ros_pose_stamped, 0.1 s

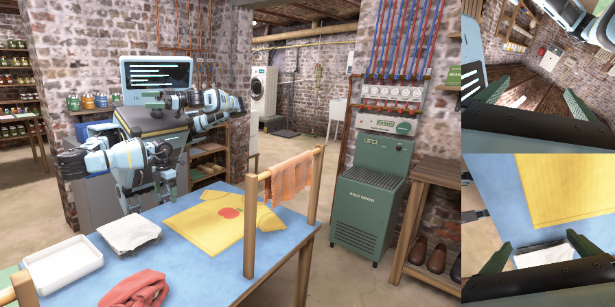R 428 -160 950, 0 0 -100, 100 4 0, 110. L 327 -156 1340, -36 -93 4, 90 -35 -26, 110. Base. Camera 1345 -670 1478, -68 66 -32, 70 72 1
right_pose: {position: {x: 0.4279, y: -0.1598, z: 0.9499}, orientation: {x: 0.692, y: 0.722, z: -0.001, w: 0.002}}
right_gripper: {position: 0.1100}
left_pose: {position: {x: 0.3272, y: -0.1556, z: 1.3397}, orientation: {x: 0.516, y: 0.465, z: -0.640, w: 0.328}}
left_gripper: {position: 0.1100}
base: {forward: 0.0000, left: 0.0000, turn_left: 0.000}

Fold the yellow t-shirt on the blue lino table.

right_pose: {position: {x: 0.4280, y: -0.1598, z: 0.9503}, orientation: {x: 0.692, y: 0.722, z: -0.001, w: 0.002}}
left_pose: {position: {x: 0.3673, y: -0.1507, z: 1.3419}, orientation: {x: 0.354, y: 0.548, z: -0.696, w: 0.300}}
